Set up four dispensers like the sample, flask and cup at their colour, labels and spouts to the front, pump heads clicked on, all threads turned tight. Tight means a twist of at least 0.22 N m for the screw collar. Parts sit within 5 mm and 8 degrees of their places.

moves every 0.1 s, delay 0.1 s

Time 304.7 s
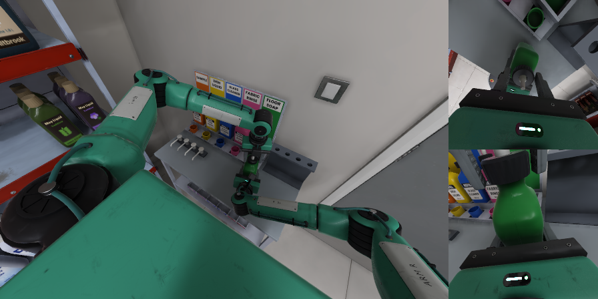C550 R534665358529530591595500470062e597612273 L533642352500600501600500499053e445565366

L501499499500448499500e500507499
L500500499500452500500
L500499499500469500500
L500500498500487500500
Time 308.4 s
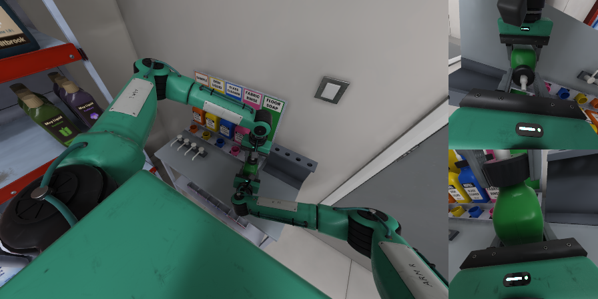C550 R535665358529529591595500470062e597612273 L533643352499600499414500551043e447557367

L501499498500531499500
L501499498500512499500
L500499499
L500499499500497500500
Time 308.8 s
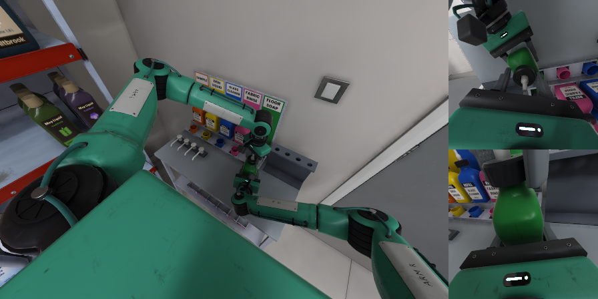C550 R534665358529530591595500470062e597612273 L533643352500600499446500584053e447558367

L500499499500479500500e501500501
L500499499500460500500
L500498499500450500500e500500501
L500499499500448500500
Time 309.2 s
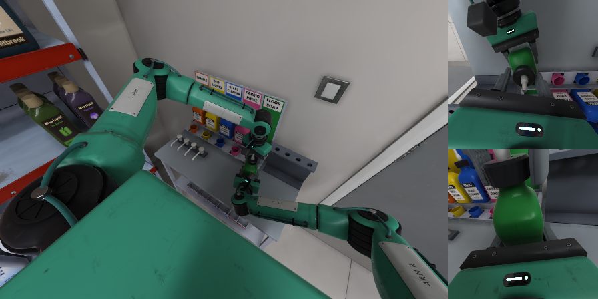C550 R534665358529530591595500470062e597612273 L533643352500600499425500566053e447558367

L500499499500448500500
L500499498500447500500
L501499498500447500500e502502500
L501499498500448500500
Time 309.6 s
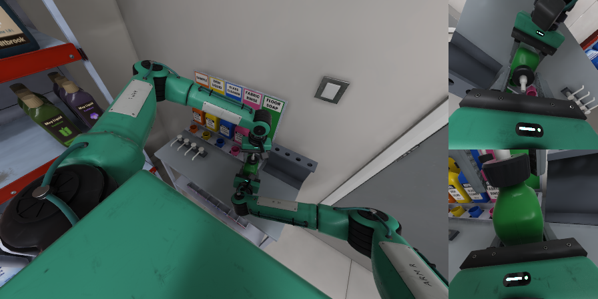C550 R534665358529530591595500470062e597612273 L533642352501600499400501497053e446559367

L501499499500448500500
L500499499500448500500
L500499499500448501500e502504500
L500499498500448501500
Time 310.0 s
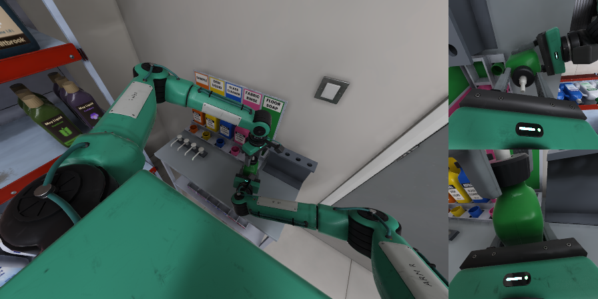C550 R534665358529530591595500470062e597612273 L533643352501600500429500429053e445561367

L500499498500448500500e501502500
L500499499500448500500
L500499499500447500500
L500499499500447500500e499504500
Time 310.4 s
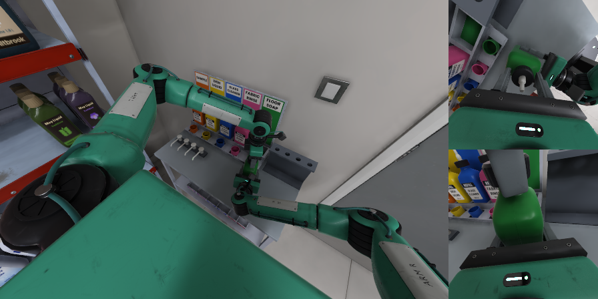C550 R534665358529530591595500470062e597612273 L533642352500600500496500400053e445561367

L500499499500448500500
L500499499500448500500
L500499498500447500500e500504500
L501499498500448500500
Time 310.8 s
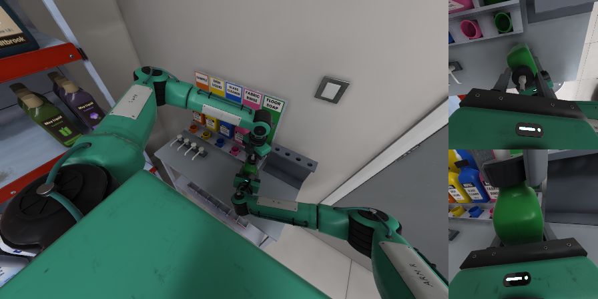C550 R534665358529530591595500470062e597612273 L533642352500600500558500419053e445564366

L501499499500448500500
L500499499500448500500e501506499
L500499499500448500500
L500499498500447500500e500503500
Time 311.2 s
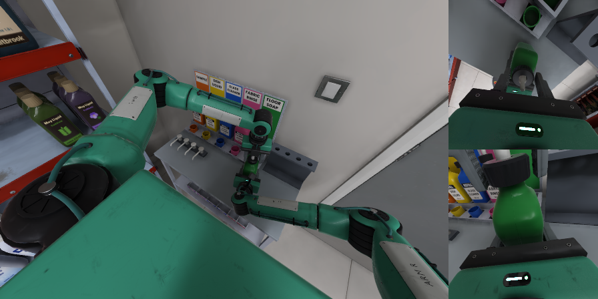C550 R534665358529530591595500470062e597612273 L533642352500600500599500490053e445565366

L500500498500448500500
L501498499501452500500
L500499499500468500500
hold
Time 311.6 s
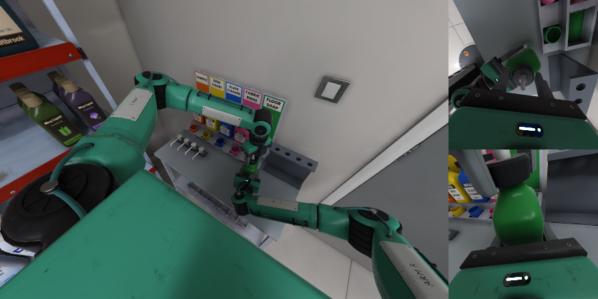C550 R534664358529530591595500470062e597612273 L533642352499600500581500559053e444567366

hold
hold
L501499498501500500486
hold
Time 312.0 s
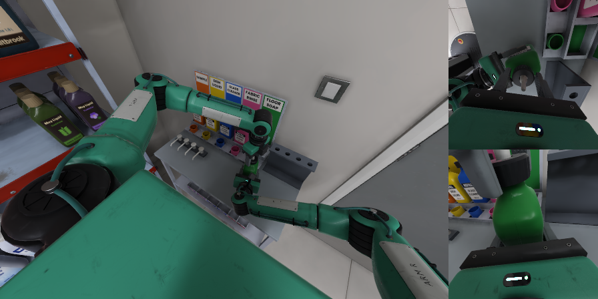C550 R535664358529530591595500470062e597612273 L533642352500600500573501568053e444568366

hold
L500499499
L500499499500512500500
L500499499500531500500e503496500
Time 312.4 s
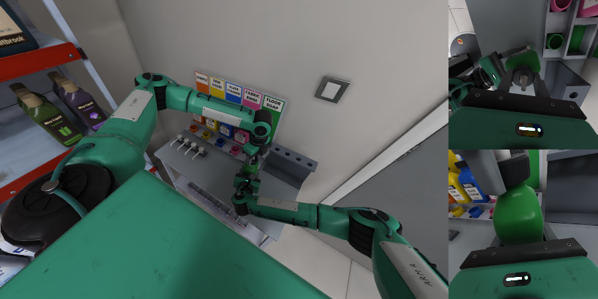C550 R535664358529529591595500470062e597612273 L533642352499600500573500568044e444568366

L500499499500546500500
L501499499500552500500
L500500498501553500500e502494501
L501499499501552500500
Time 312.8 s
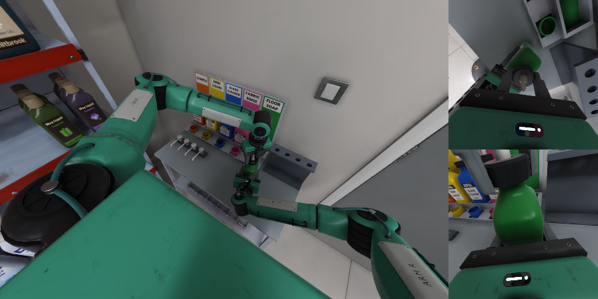C550 R535665358529530591595500470062e597612273 L533643352500600500596500527044e444567366

L501499499500552500500
L501499499500552500500
L500499498500553499500e502496500
L501499498500553499500
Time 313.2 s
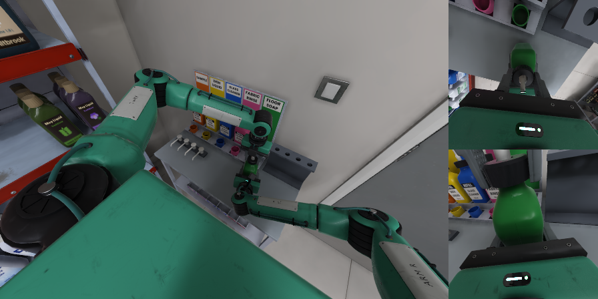C550 R535665358529530591595500470062e597612273 L533643352499600500584501446044e445565366

L501499498500552499500
L501499498500552500500e503497500
Re500501500 L501499498500552500500
L501499498500552499500e502496500
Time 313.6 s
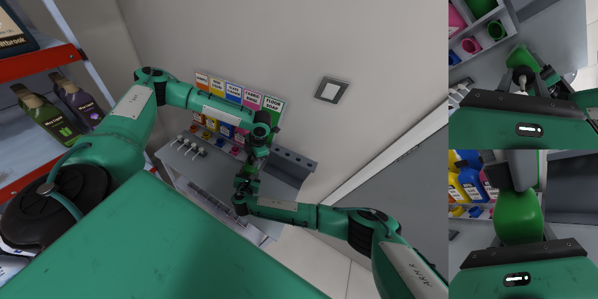C550 R535665358529530591595500470062e597612273 L533643352500600500534500406044e445563366

Re500503501 L501500498500553499500
L501499499500553500500e502494501
L500500498500552500500
L501499498500552500500
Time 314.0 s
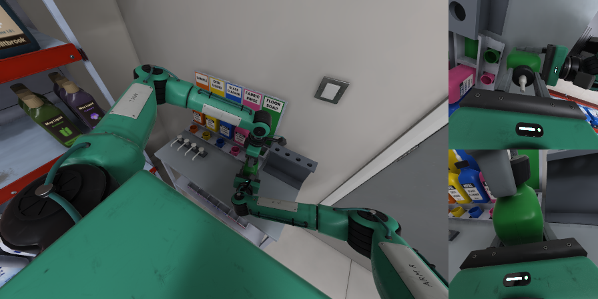C550 R535664358529529591595501470062e597612273 L533642352500600500451500413044e446561367

L501499498501552500500e504497500
L500499498501552500500
L500499499500553499500
Re500500501 L500500498500553500500e502497500
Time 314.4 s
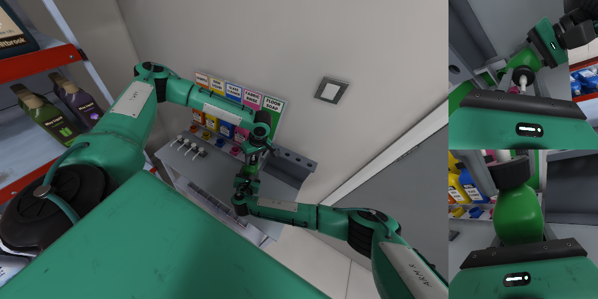C550 R535665358529529591595501470062e597613273 L533644352500600500405500469043e446560367

L501499499500552500500
L501499498500552499500
L501499498500552499500e501497501
L500499498500553499500
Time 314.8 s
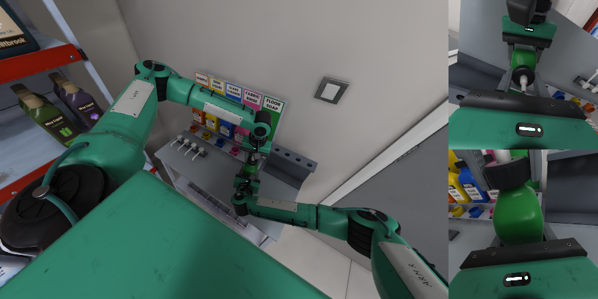C550 R535665358529529591595500470062e597612273 L533644352499600499409500542043e447559367

L501499498500542499510
L501499499500521499500
hold
L499499499500500500500
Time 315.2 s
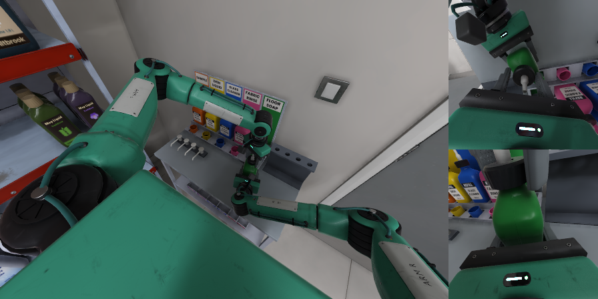C550 R534665358529530591595500470062e597612273 L533643352499600499446500584053e447558367

L500499498500489500500
L500499498500469500500e500500501
L500499499500454500500
L500498499500448500500
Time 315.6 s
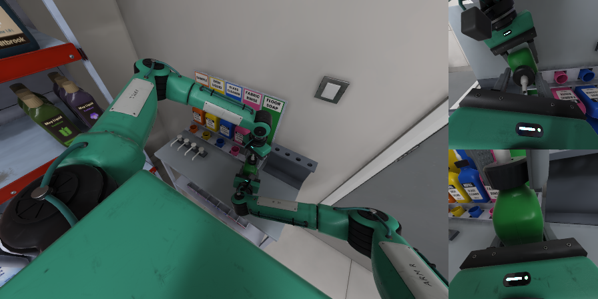C550 R534665358529530591595500470062e597612273 L533643352500600499431500572053e447558367

L500499499500447500500e500503500
L500499499500448500500
L501499498500448500500
L501499498500448500500
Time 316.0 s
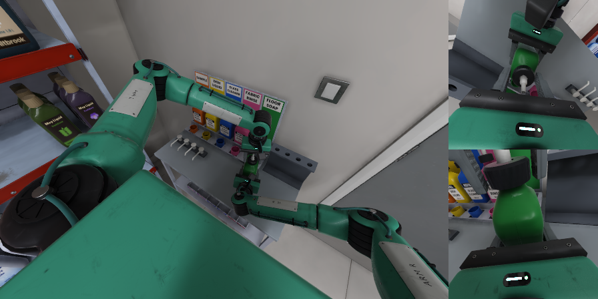C550 R535665358529530591595500470062e597612273 L533643352500600499400500506053e446559367

L500499499500448500500e500503500
L500499499500447500500
L500499499500447500500
L501499498500448501500e503504500
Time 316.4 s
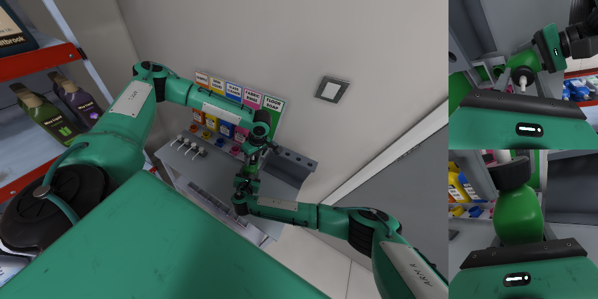C550 R534665358529530591595500470062e597612273 L533643352501600499417500444053e446560367

L500499498500448501500
L500499498500448500500e500502500
L500500499500448500500
L501499499500447500500
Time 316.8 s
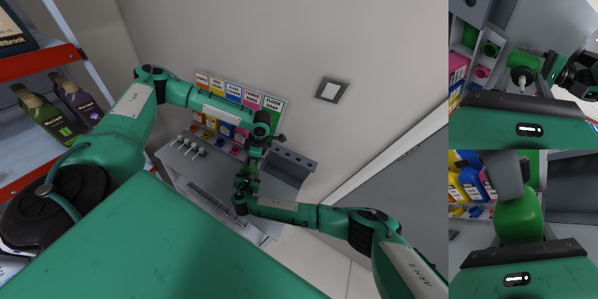C550 R534665358529530591595500470062e597612273 L533643352500600500478500402053e445562367

L501499499500447500500e500504500
L500499499500448500500
L500499499500448500500
L500499498500448500500e499504500
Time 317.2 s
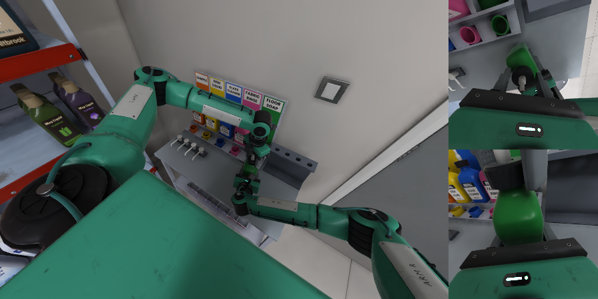C550 R535665358529530591595500470062e597612273 L533643352500600500551500414053e445563366

L500499498500448500500
L500499498500448500500
L500499499500448500500e499504500
L500499499500447500500
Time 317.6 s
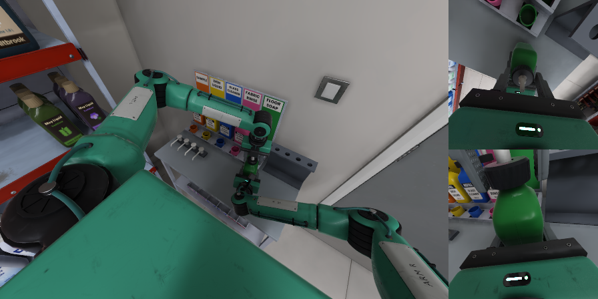C550 R534665358529530591595500470062e597612273 L533643352500600500596500471053e445566366

L501499499500447500500
L500499498500448500500
L500499498500459500500e500502500
L500499499501479500500
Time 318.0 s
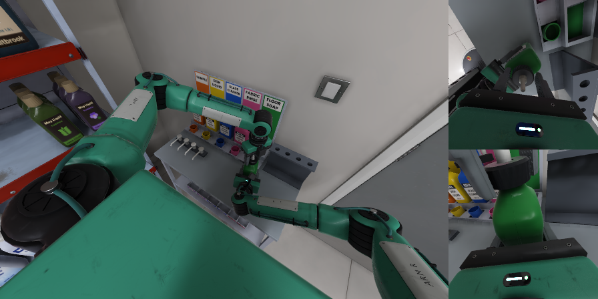C550 R534664358529530591595500470062e597612273 L533643352500600500585500553053e444567366

L501499499501494500500
hold
hold
L500499499500500500484
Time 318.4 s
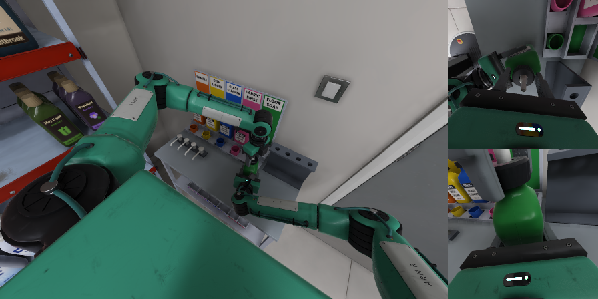C550 R534664358529530591595500470062e597612273 L533642352500600500573500568053e445567366

hold
hold
hold
L500499499500511500500
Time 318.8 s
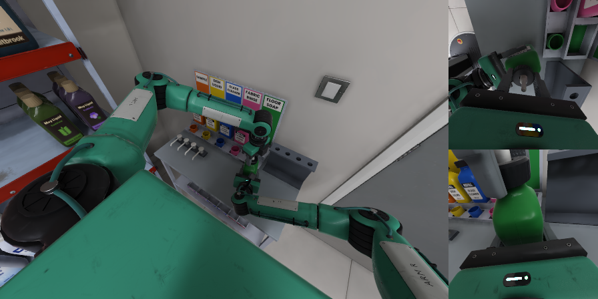C550 R535664358529530591595500470062e597612273 L533642352500600500573500568044e444567366

L500499499500530500500
L500499499500544500500
L500499499500548500500e503496500
L500499499501549500500
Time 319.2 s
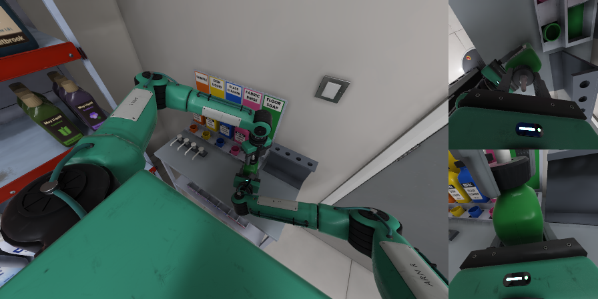C550 R535664358529530591595500470062e597612273 L533643352500600500593500538044e444567366

L501499499501549500500
L501499498501549500500e502495501
L501499499501549500500
L501499499500546500500
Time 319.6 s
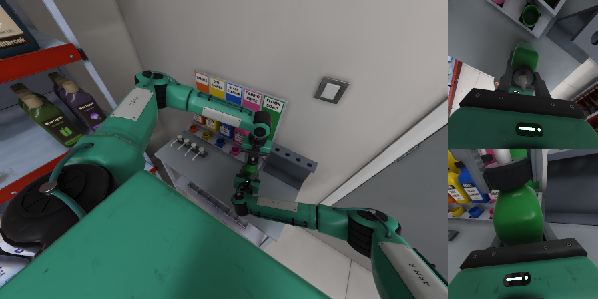C550 R535665358529530591595500470062e597612273 L533643352500600500595500469044e445565366

L501499499500539500500
L501499499500534500500e503497500
L500499498501533500500
L500499497500533499500
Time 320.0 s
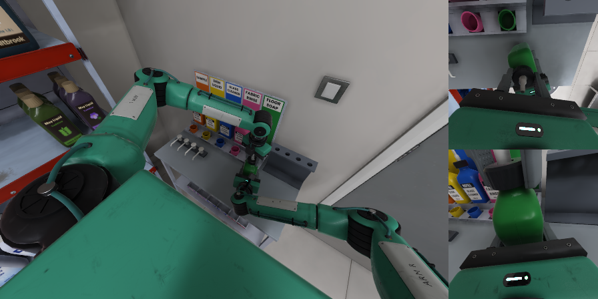C550 R535665358530530591595500469062e596612273 L533643352500600500567500426044e445564366

L500499497500534500500
L500498499500535500500e501495501
L501499498500535500500
L501499498500534500500
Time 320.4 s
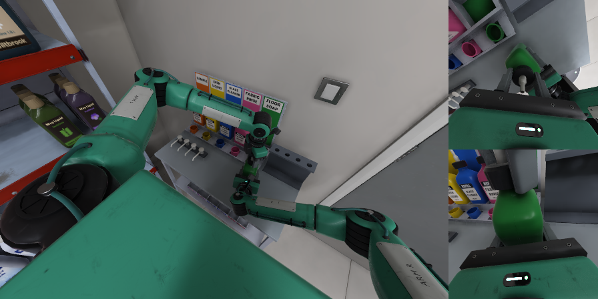C550 R535665358531530590595500468062e596613273 L533643352501600500523500403045e445563367

L501499499500534500500
L500499498500526500500
L499499498500515500500
L500499498
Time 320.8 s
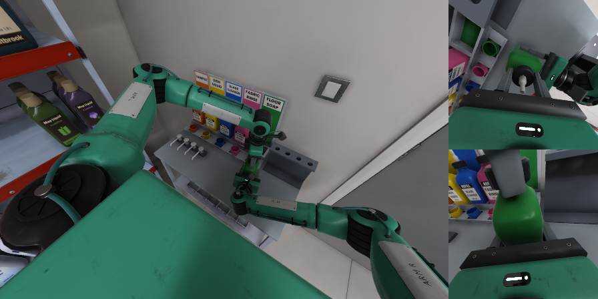C550 R535664358531530590595501467062e597612273 L533642352501600500481500402045e445561367

L500499498500503500504
hold
hold
hold
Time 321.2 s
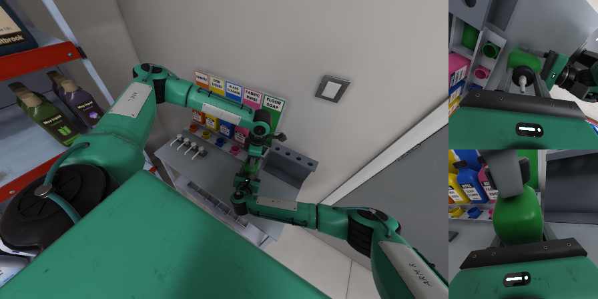C550 R535664358530529591595500468062e597612273 L533642352501600500477500403044e445561367

hold
R500499499500498500538
hold
hold
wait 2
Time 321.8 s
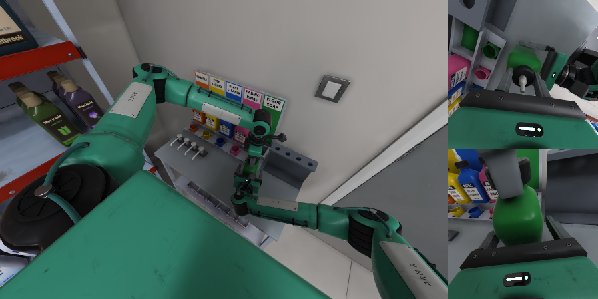C550 R534664358529529591595500469100e597612273 L533642352501600500475500403044e445561367

hold
L501491501
L503476504
L506464513501500500500
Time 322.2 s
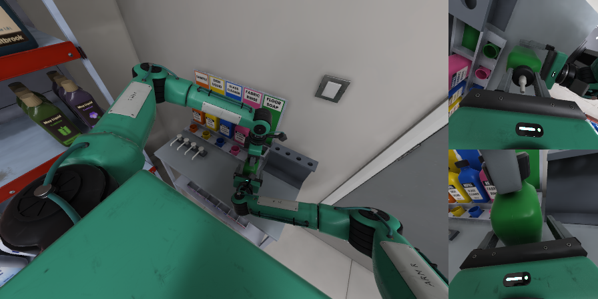C550 R534664358529530591595500470100e597612273 L533640353501600499475499403044e445561366

L510460525
L513464532
L513468532500498500500e510485500
L512473528500494500500
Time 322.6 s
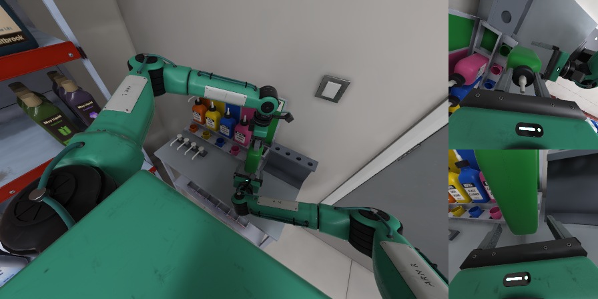C550 R535664358529529591595500470100e598612273 L537627362501600500475500403044e446555367

L510475524501488500500
L509476522501484500500
L510475523501482500500
L510475525500481500500
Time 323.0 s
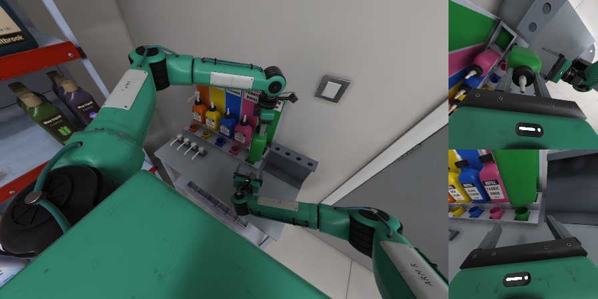C550 R534664358529529591595500470100e597612273 L541615374500600500493500400044e449550366

L511474526500480500500
L510475524501481500500e516490499
L510476523501481500500e516488498
L508480520501481500500
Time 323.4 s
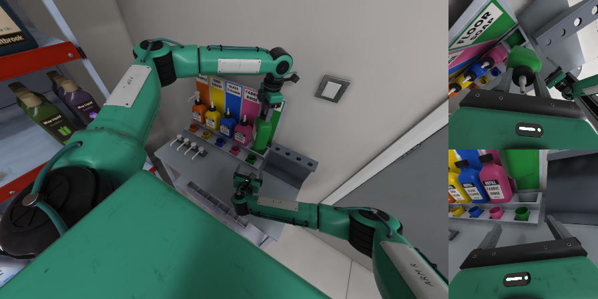C550 R534664357529530591595500470100e597612273 L545605385500600500521500402044e454546366

L507487517500481500500
L506496514500481500500
L505504512500481500500
L504512509501481500500
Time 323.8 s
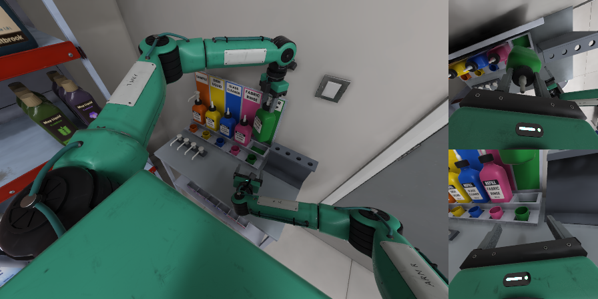C550 R534664357529530591595500470100e597612273 L548601393500600500547500412044e459543366

L503518506501480500500
L502526503501480500500e508512501
L502532501500481500500e508514501
L501535500500482500500e507516501
